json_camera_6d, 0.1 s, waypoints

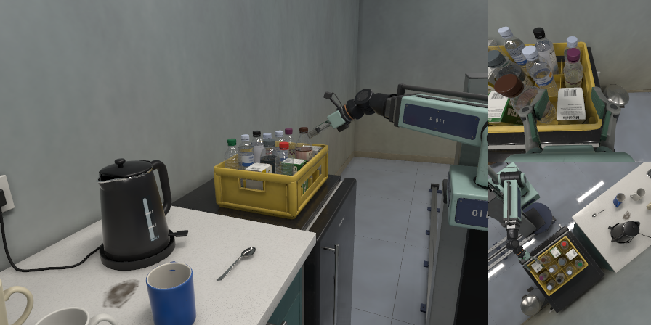R 265 -116 1343, -73 42 55, 47 -28 84, 74. Base. Camera 455, -6 -95 -30
{"arm": {"position": [0.265, -0.116, 1.343], "rotation": [-0.508, -0.861, -0.011, 0.465, -0.285, 0.838], "gripper": 0.074}, "base": [0.000, 0.000, 0.000]}

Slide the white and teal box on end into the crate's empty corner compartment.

{"arm": {"position": [0.273, -0.175, 1.320], "rotation": [-0.635, -0.767, 0.092, 0.465, -0.284, 0.839], "gripper": 0.074}, "base": [0.000, 0.000, 0.000]}
